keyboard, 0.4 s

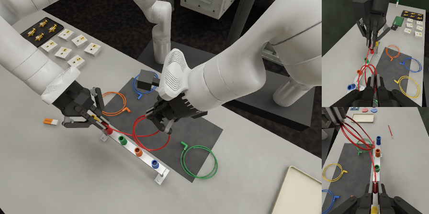R -189 444 201, 46 85 -25, -52 3 -85, 9. L -33 379 189, -59 80 12, 19 -1 98, 3. Camera 678, -4 88 47, 100 5 0

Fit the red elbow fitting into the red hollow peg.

R> f10 x9 L> x3
